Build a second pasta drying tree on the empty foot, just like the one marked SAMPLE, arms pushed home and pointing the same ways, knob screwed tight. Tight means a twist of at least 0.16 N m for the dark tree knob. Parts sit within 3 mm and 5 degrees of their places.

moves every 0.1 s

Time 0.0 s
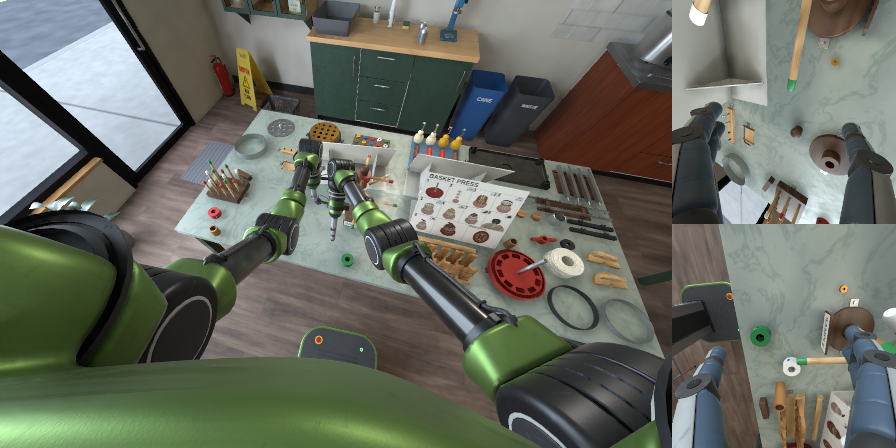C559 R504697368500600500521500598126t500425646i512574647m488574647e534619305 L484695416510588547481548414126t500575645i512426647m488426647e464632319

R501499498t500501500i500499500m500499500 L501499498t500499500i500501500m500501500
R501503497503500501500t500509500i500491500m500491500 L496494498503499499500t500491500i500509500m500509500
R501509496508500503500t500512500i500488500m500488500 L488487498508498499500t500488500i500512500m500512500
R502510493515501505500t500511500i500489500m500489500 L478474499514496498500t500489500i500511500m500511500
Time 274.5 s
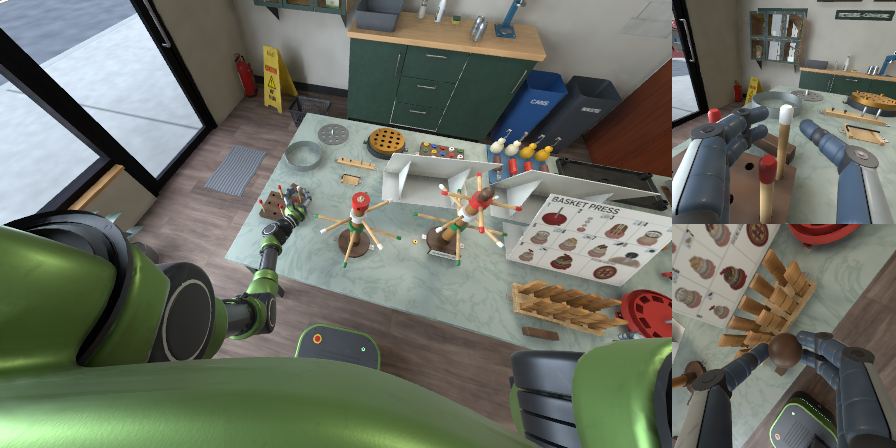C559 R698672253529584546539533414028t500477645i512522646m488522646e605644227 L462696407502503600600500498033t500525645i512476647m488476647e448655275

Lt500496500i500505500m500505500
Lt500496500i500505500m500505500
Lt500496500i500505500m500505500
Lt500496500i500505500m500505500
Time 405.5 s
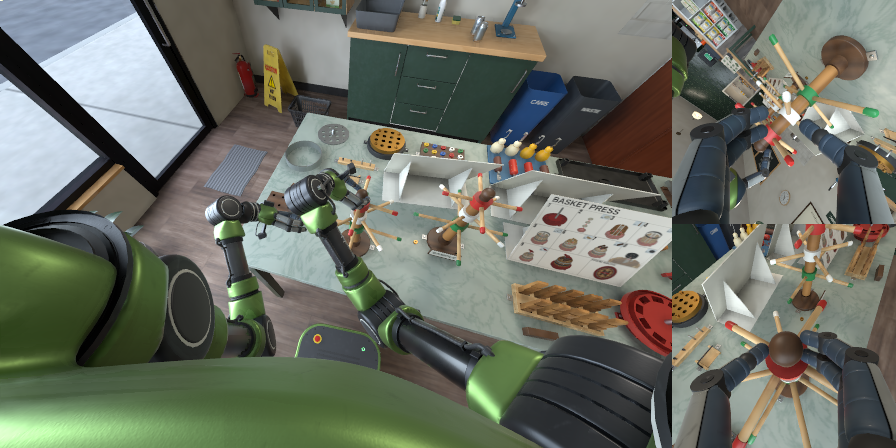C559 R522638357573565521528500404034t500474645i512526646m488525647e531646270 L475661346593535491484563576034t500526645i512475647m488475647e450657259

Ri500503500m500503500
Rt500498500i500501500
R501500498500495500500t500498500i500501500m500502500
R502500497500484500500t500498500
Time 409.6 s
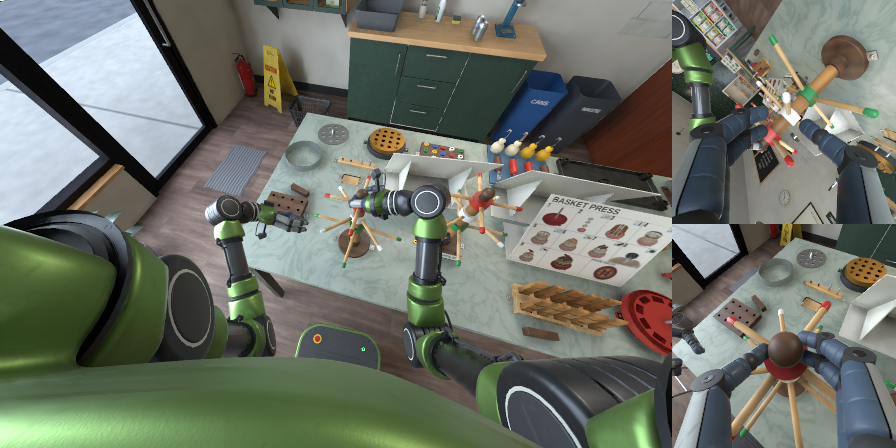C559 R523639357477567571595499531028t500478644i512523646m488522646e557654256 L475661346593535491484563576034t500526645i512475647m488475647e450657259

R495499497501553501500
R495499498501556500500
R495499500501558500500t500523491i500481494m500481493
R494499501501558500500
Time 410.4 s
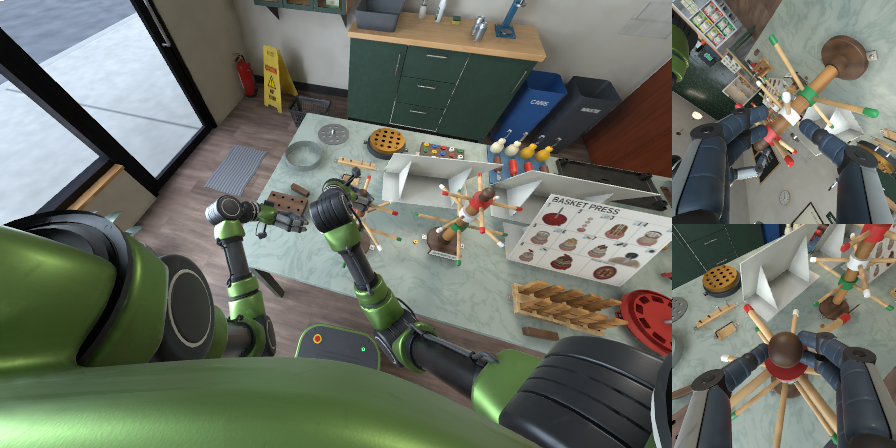C559 R522639357563566541556499417028t500477644i512523646m488522646e541652260 L475661346593535491484563576034t500526645i512475647m488475647e450657259

R497498502502543500500m500482494
R498498501501527500500
R500498499t500521492i500483494
hold
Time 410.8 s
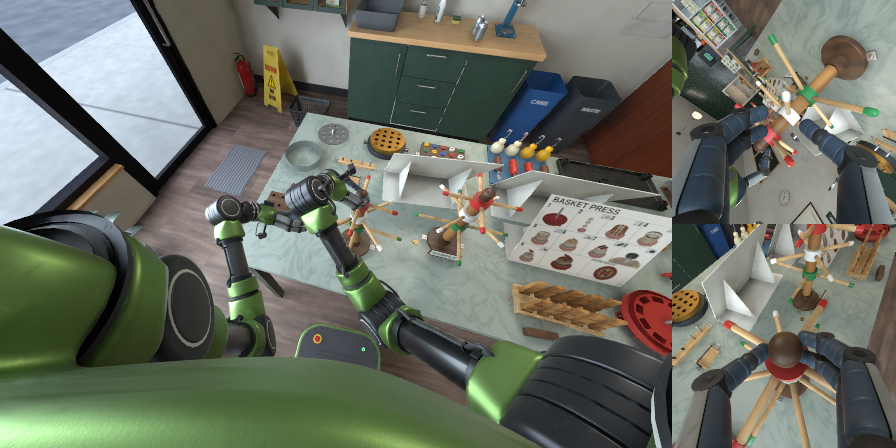C559 R522639357573565521528499404028t500477644i512523646m488522646e532646269 L475661346593535491484563576034t500526645i512475647m488475647e450657259

Rt500520492m500483494
Ri500484495
R500498499
hold
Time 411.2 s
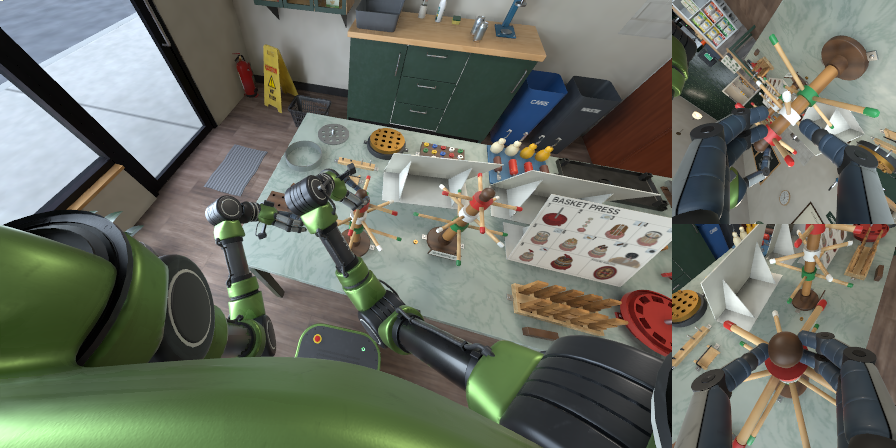C559 R522639357573565521528499404028t500477644i512523646m488522646e531646269 L475661346593535491484563576034t500526645i512475647m488475647e450657259

R500498499
hold
R501497498
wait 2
R500498499
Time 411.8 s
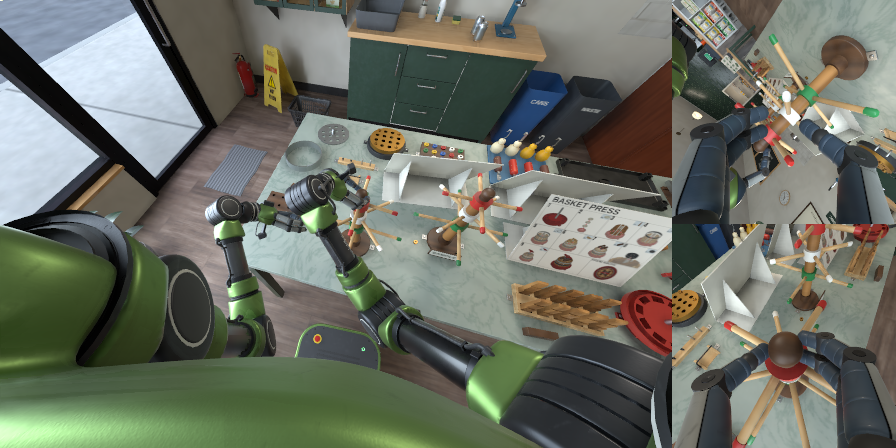C559 R522638357573565521528499404028t500477644i512523646m488522646e531646269 L475661346593535491484563576034t500526645i512475647m488475647e450657259

hold
Rt500516495i500487496m500487496
Rt500506499i500495499m500495499
Rt500499500i500501500m500501500
Rt500498500i500502500m500502500
Rt500497500i500503500m500503500
Rt500497500i500503500m500503500
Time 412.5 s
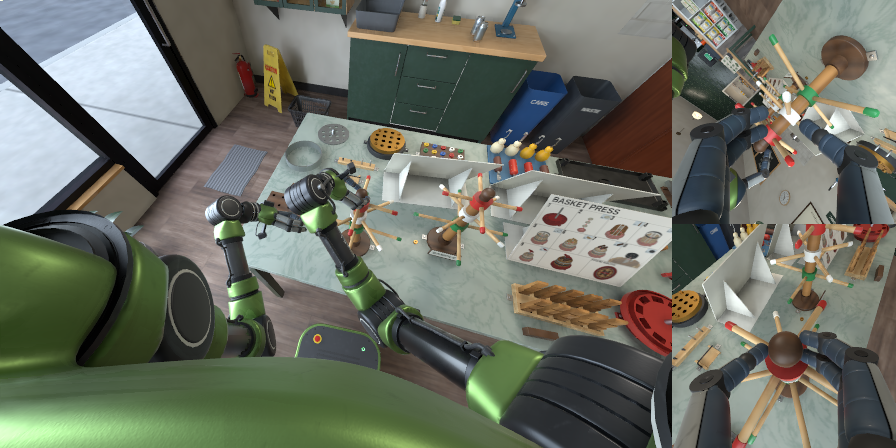C559 R522638358573565521528499404034t500474645i512525646m488524646e531646270 L475661346593535491484563576034t500526645i512475647m488475647e450657259

hold
hold
R501500498500499500500t500499500i500501500m500502500
R501500497500489500500t500499500i500501500m500502500
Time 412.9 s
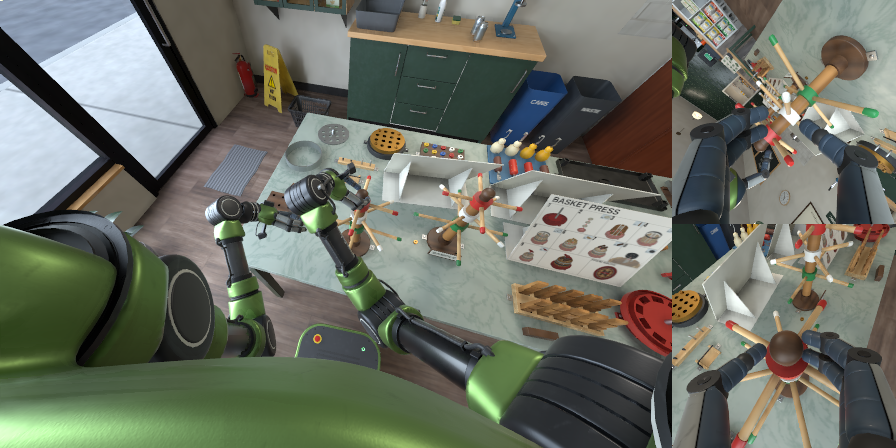C559 R522638357573565521529500404039t500472645i512528646m488527647e531646270 L475661346593535491484563576034t500526645i512475647m488475647e450657259

R502500496500475500500t500498500m500502500
R504500494500462501500i500501500
R505499493500453501500
R506499494500447501500
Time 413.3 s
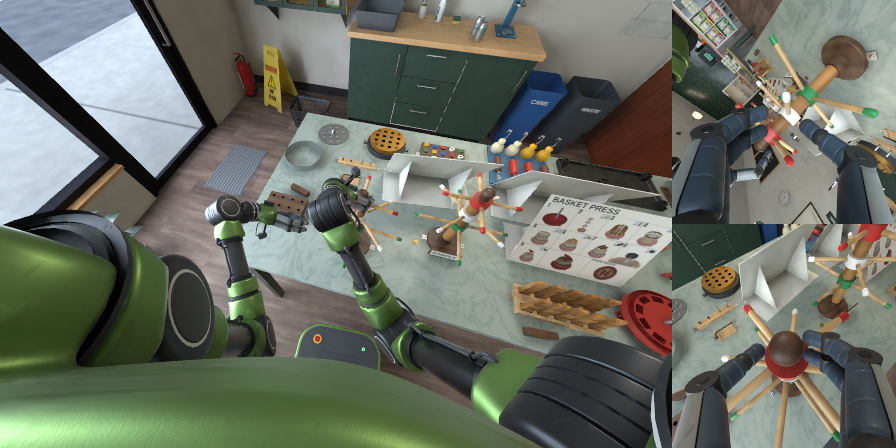C559 R522639357557566550567499425041t500470645i512529646m488529647e540652260 L475661346593535491484563576034t500526645i512475647m488475647e450657259

R506499494500443500500
R506499496501442501500
R506499497501441501500
R506498498501442501500
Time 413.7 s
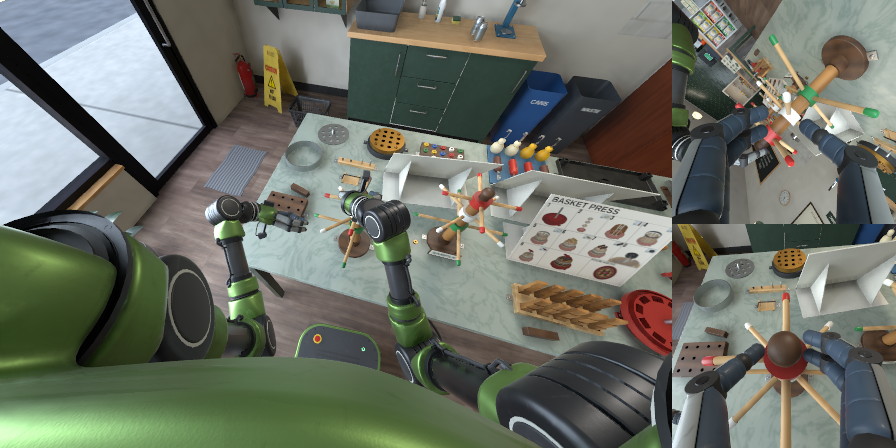C559 R523639357513566574599499483042t500470645i512529646m488529647e553656249 L475661346593535491484563576034t500526645i512475647m488475647e450657259

R506498498500443501500
R506498499500446501500
R506498500500450501500
R505498501500459501500
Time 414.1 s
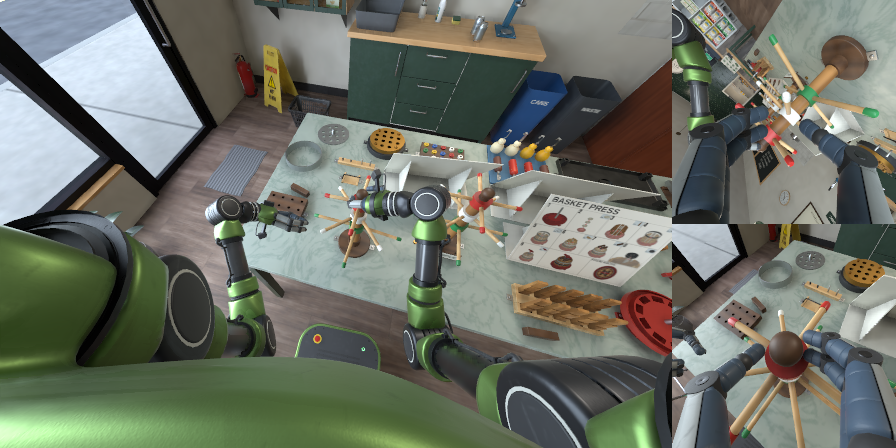C559 R523638356468565569590500543042t500470645i512529646m488529647e557655255 L475661346593535491484563576034t500526645i512475647m488475647e450657259

R504498501500474501500
hold
hold
hold
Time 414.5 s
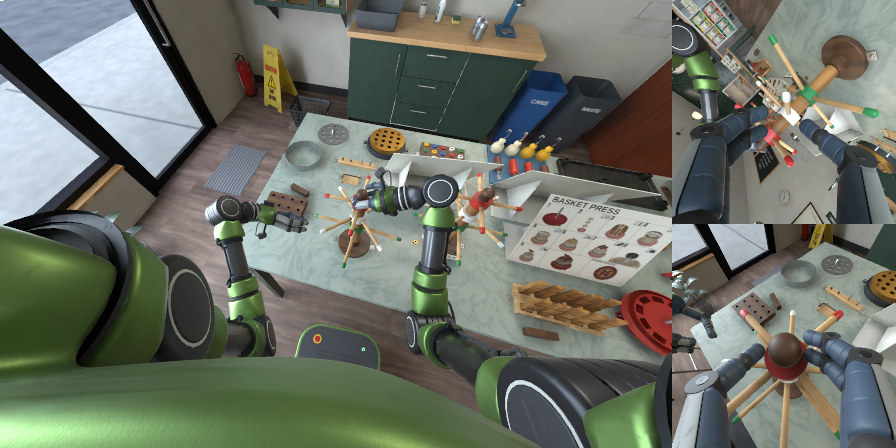C559 R524638356457565562582500557042t500470645i512529646m488529647e559653262 L475661346593535491484563576034t500526645i512475647m488475647e450657259

hold
hold
hold
R501501499
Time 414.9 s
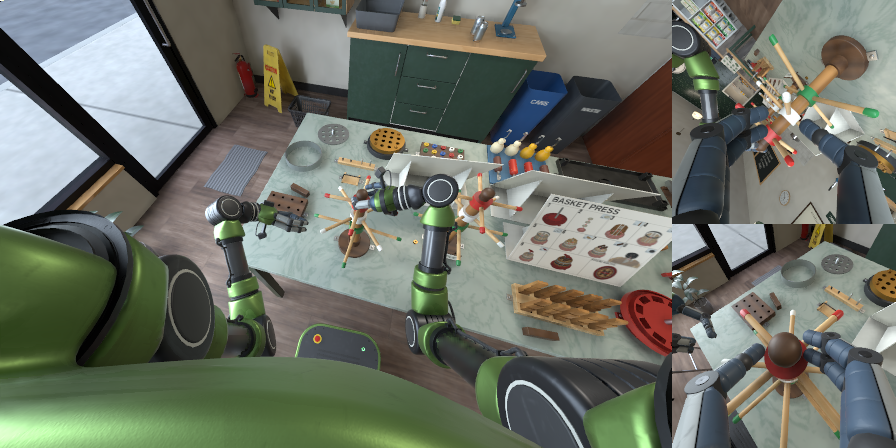C559 R524638356457565562582500557042t500470645i512529646m488529647e559653262 L475661346593535491484563576034t500526645i512475647m488475647e450657259

R500502499
hold
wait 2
Rt500501500i500498500m500498500
R501499499t500504500i500496500m500495500
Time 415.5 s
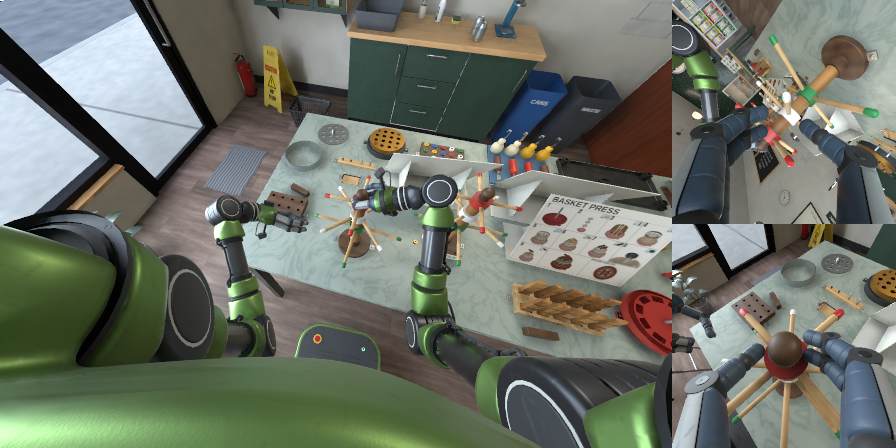C559 R524639356457565562582500557041t500470645i512529646m488529647e559653262 L475661346593535491484563576034t500526645i512475647m488475647e450657259

Ri500496500
Rt500504500i500496500m500495500
Rt500504500i500496500m500496500
Rt500501500i500499500m500498500
Rt500512496i500491497m500491497
Rt500523491i500483494m500482494
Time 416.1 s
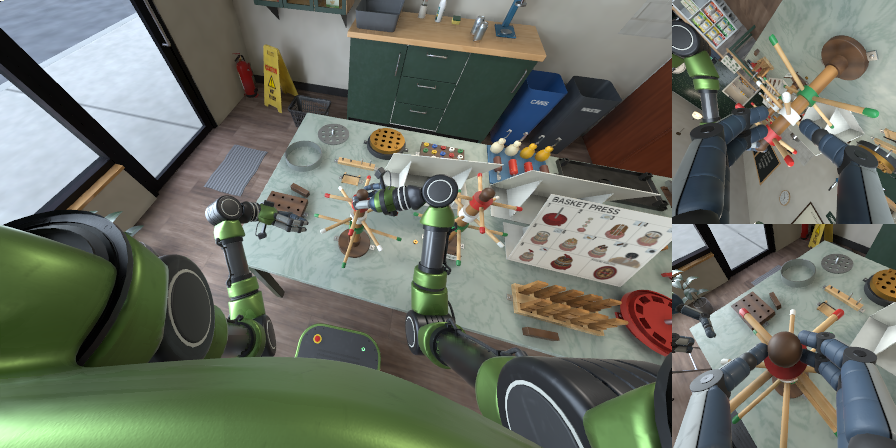C559 R524639356457565562582500557030t500476644i512523646m488522646e559653262 L475661346593535491484563576034t500526645i512475647m488475647e450657259

R500500499500501500500t500527488i500479492m500479492
R499499498500512499500t500525489i500480493
R497499497500527499500i500479493m500479492
R496499496500542500500t500524490
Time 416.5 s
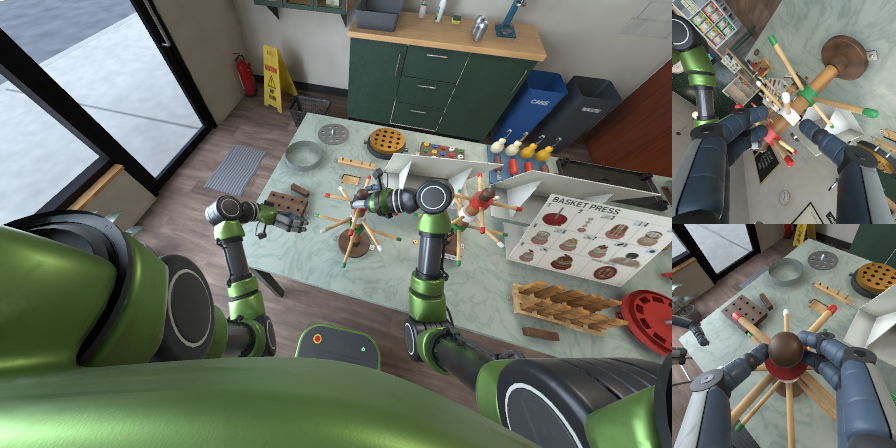C559 R523639356469566568591499542028t500477644i512523646m488522646e558654258 L475661346593535491484563576034t500526645i512475647m488475647e450657259

R495499496500550500500
R495500497500554500500
R495500499501556500500
R495500501502557500500
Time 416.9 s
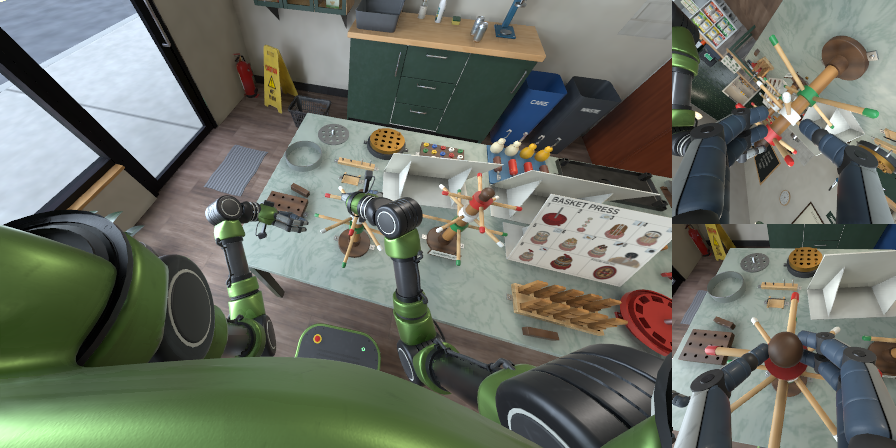C559 R523639357516567573598498481028t500477644i512523646m488522646e554656249 L475661346593535491484563576034t500526645i512475647m488475647e450657259

R494499501502558500500
R494499502502557500500
R494499502502556501500
R496499503502554500500
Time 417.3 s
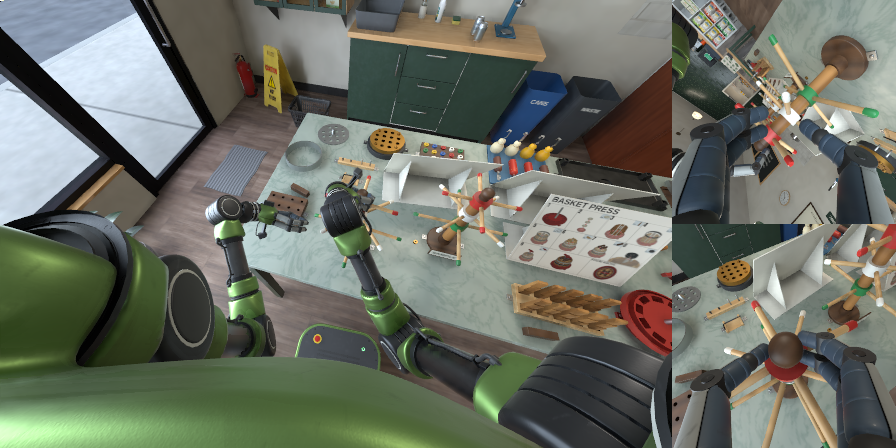C559 R523639357557566549566499425028t500477644i512523646m488522646e544653257 L475661346593535491484563576034t500526645i512475647m488475647e450657259

R496499502501551500500
R498498502501540500500
R498498500501524500500
hold
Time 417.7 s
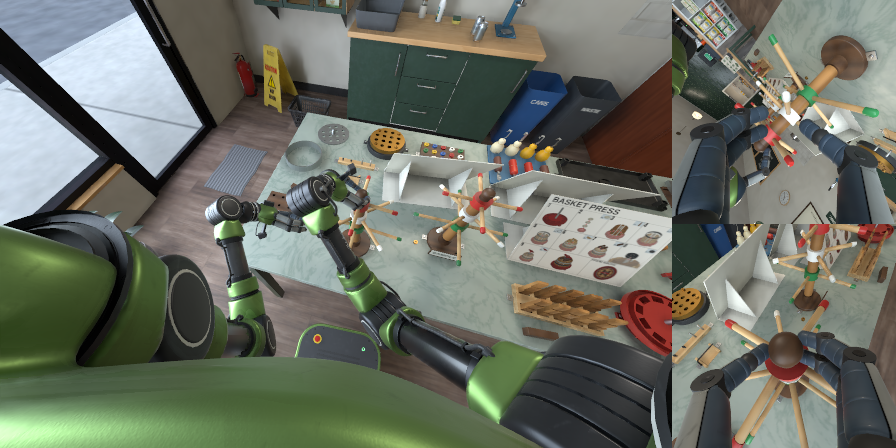C559 R522639357573565522529499404028t500477644i512523646m488522646e532646268 L475661346593535491484563576034t500526645i512475647m488475647e450657259

hold
hold
hold
hold
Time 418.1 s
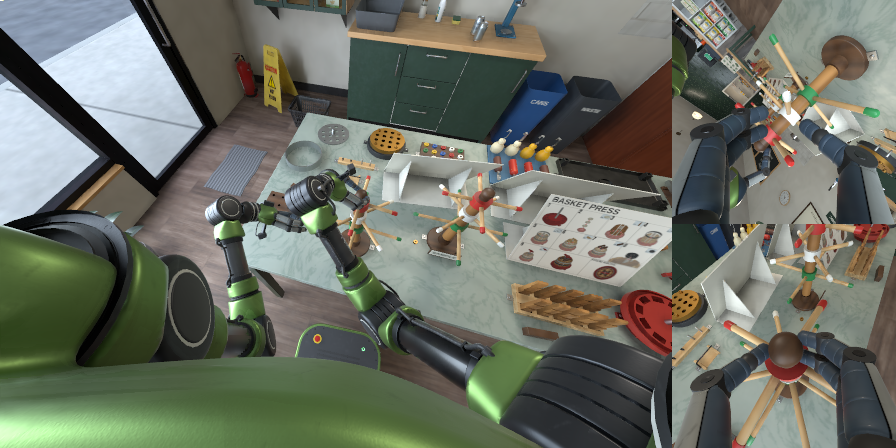C559 R522639357573565521528499404028t500477644i512523646m488522646e531646269 L475661346593535491484563576034t500526645i512475647m488475647e450657259

hold
hold
R501497498
hold
hold
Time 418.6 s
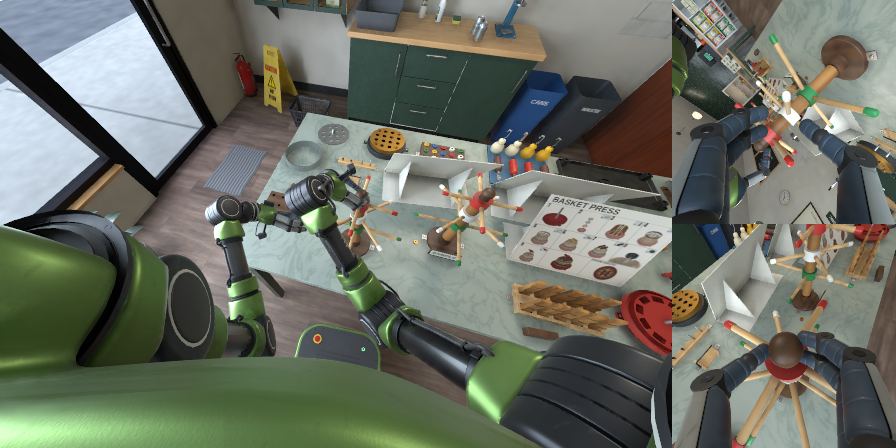C559 R522639357573565521528499404028t500477644i512523646m488522646e532646269 L475661346593535491484563576034t500526645i512475647m488475647e450657259

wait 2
Rt500522491i500480493m500480493
Rt500511496i500490497m500490497
Rt500499500i500500501m500500501
Rt500499500i500502500m500502500
Rt500498500i500503500m500503500
Rt500498500i500503500m500503500
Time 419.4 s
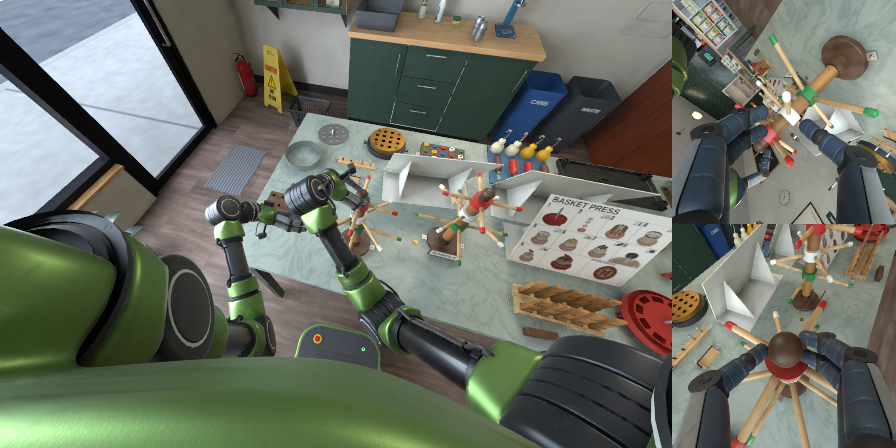C559 R522638357573565521528499404033t500475644i512525646m488524647e532646269 L475661346593535491484563576034t500526645i512475647m488475647e450657259

Ri500502500m500502500
Rm500502500
Rt500498501i500502500m500503500
R501500498500492500500t500498501
R501500496500480501500t500498501m500502500
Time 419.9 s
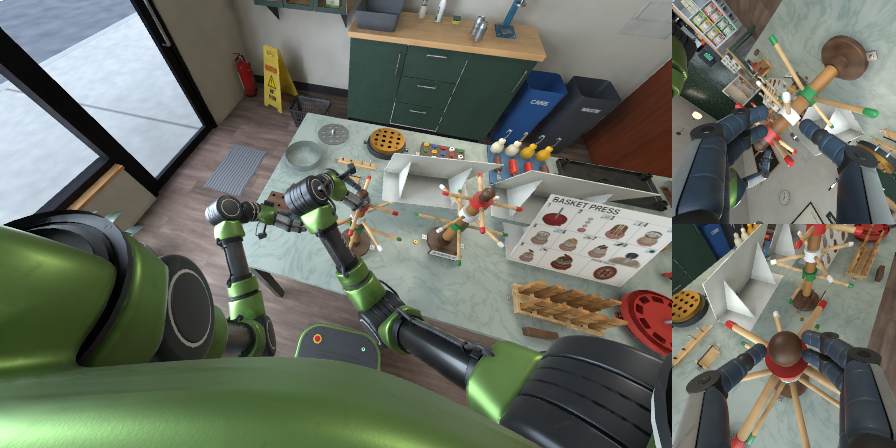C559 R522638357573565522530500405039t500472645i512528646m488528647e532646269 L475661346593535491484563576034t500526645i512475647m488475647e450657259

R503500495500466501500t500498501i500501500
R504499494500455501500
R506499494500448500500
R506499494500445500500
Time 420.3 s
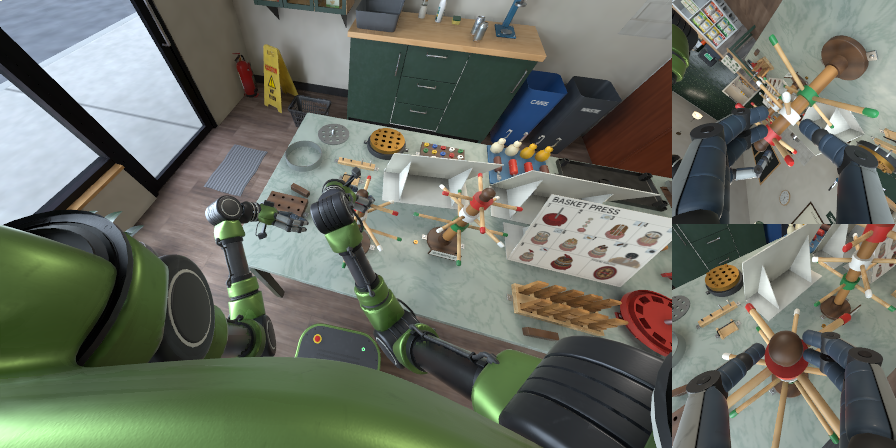C559 R522639357555566551569499428041t500470646i512529646m488529647e543653257 L475661346593535491484563576034t500526645i512475647m488475647e450657259

R506499495500443501500
R506499496500442501500
R506498497501442501500
R506498498501443501500
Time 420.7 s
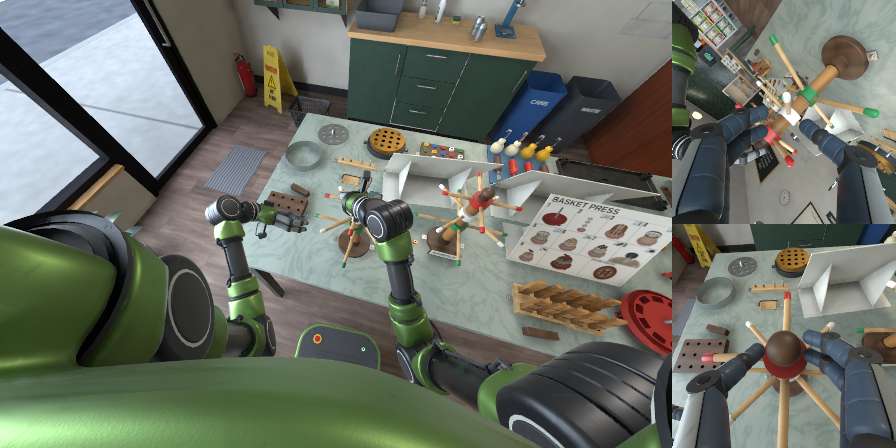C559 R523639356512566574599499486042t500470646i512529646m488529647e554656248 L475661346593535491484563576034t500526645i512475647m488475647e450657259

R506498499501444502500
R506498501500449501500
R506498501500456501500
R504498501500470500500
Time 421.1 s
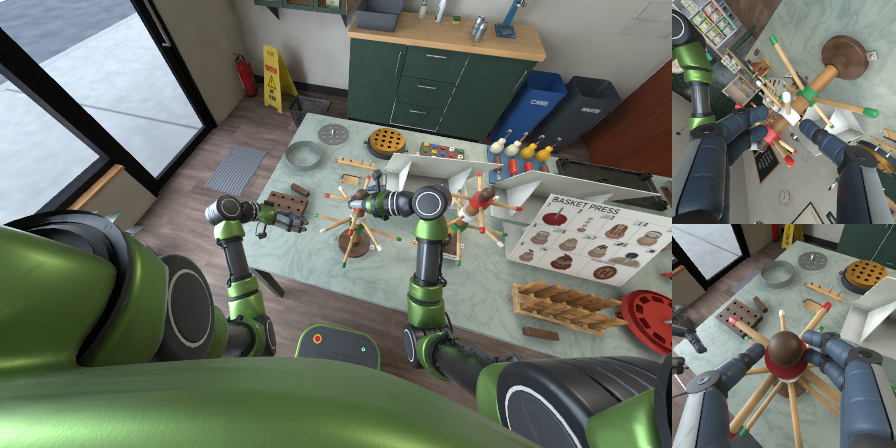C559 R523638356467565568590499544042t500470646i512529646m488529647e558654257 L475661346593535491483563576034t500526645i512475647m488475647e450657259

hold
hold
R500500498499499500500
R501500498
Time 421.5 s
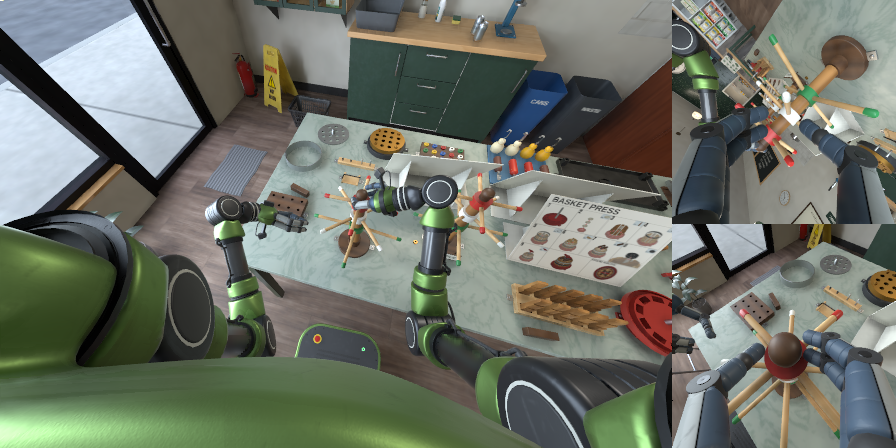C559 R524638356457565563583500556042t500470646i512529646m488529647e559653261 L475661346593535491484563576034t500526645i512475647m488475647e450657259

R501500499
hold
hold
hold
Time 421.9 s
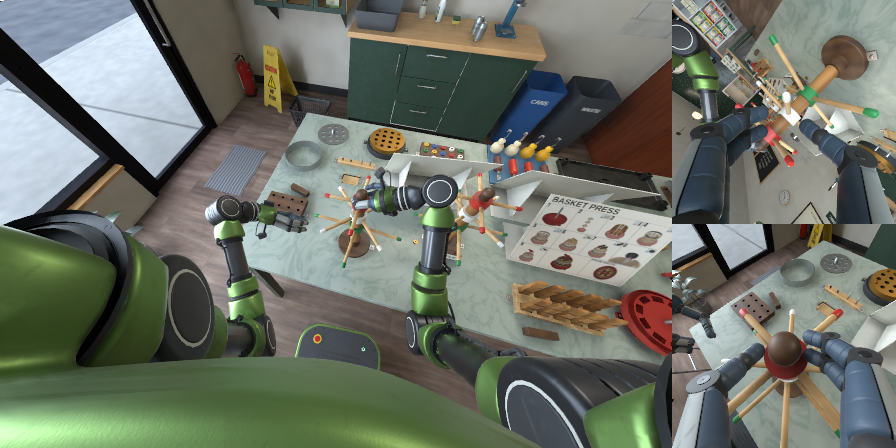C559 R524638356457565562583500556042t500470646i512529646m488529647e559653262 L475661346593535491484563576034t500526645i512475647m488475647e450657259

R500501499
hold
hold
hold
Rt500505500i500496500m500496500
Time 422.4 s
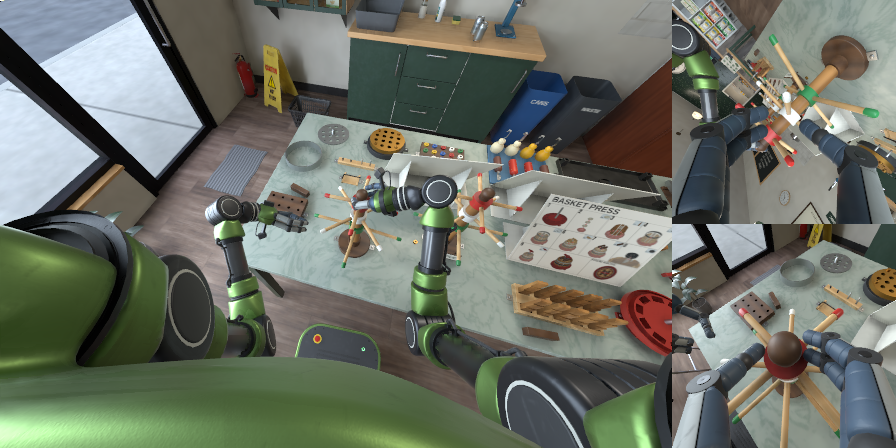C559 R524639356458566563583500556042t500470646i512529646m488529647e559653262 L475661346593535491484563576034t500526645i512475647m488475647e450657259

Rm500495500
Rt500506500i500495500m500495500
Rt500504500i500496500m500495500
Rt500508498i500495499m500495499
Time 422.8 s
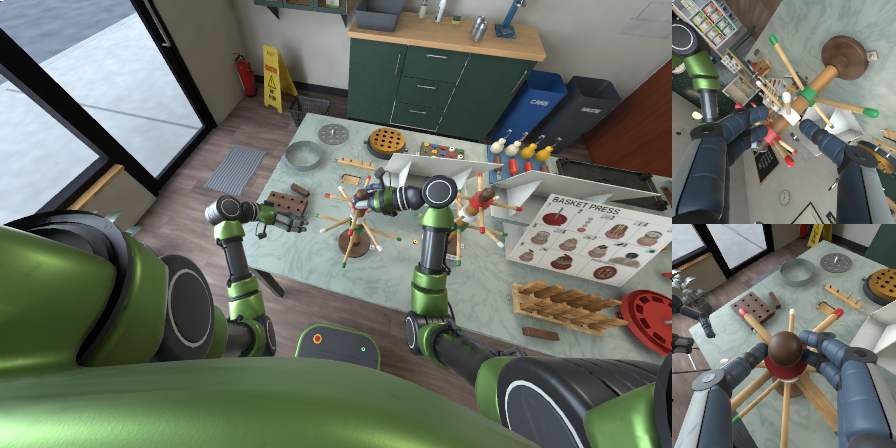C559 R524639356458566562583500556032t500475646i512524647m488523647e559653262 L475661346593535491484563576034t500526645i512475647m488475647e450657259

Rt500518493i500487496m500488496
R500499499500502500500t500524489i500482494m500483494
R499499498500515500500t500520492i500484495m500485495
R497499497500530500500i500483495m500483495
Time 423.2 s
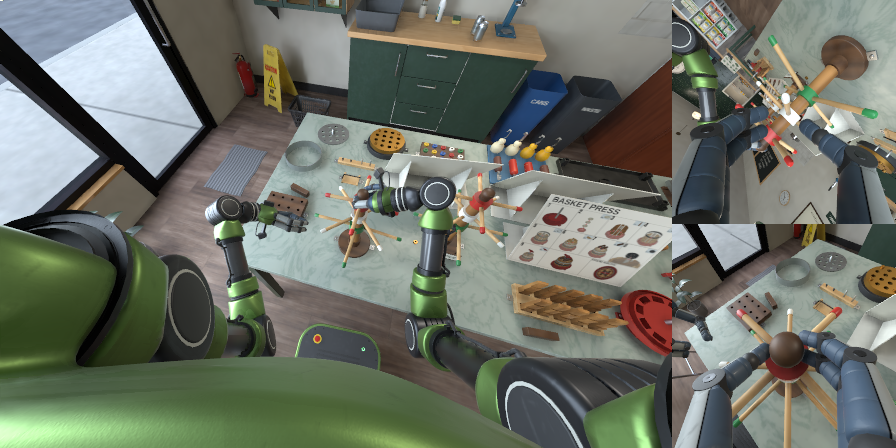C559 R524639356463566566587500549028t500478644i512524646m488523646e559653260 L475661346593535491484563576034t500526645i512475647m488475647e450657259

R495499496500543500500
R495499496500550500500
R495499497501554500500
R495499499501556500500
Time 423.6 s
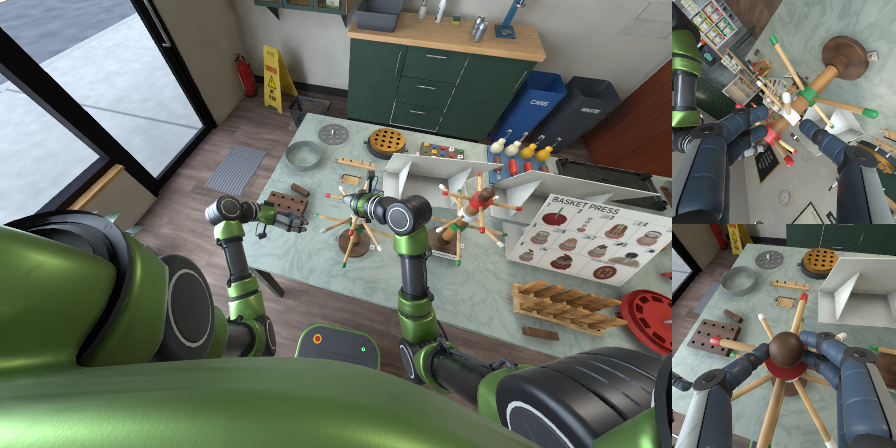C559 R523639357506567574600498494028t500478644i512524646m488523646e555656250 L475661346593535491484563576034t500526645i512475647m488475647e450657259

R494499501502557500500
R494499502502558501500t500517494m500484495
R494499502502557501500
R495499502502555500500
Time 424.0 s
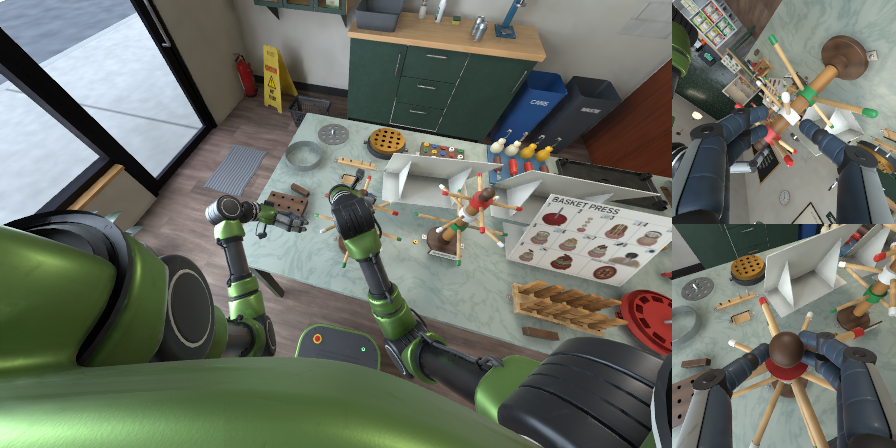C559 R523639357550566556575499434028t500478644i512524646m488523646e547654254 L475661346593535491484563576034t500526645i512475647m488475647e450657259

R496499502502545500500
R497498501502533500500
R499498500501522500500
R500498499501517500500
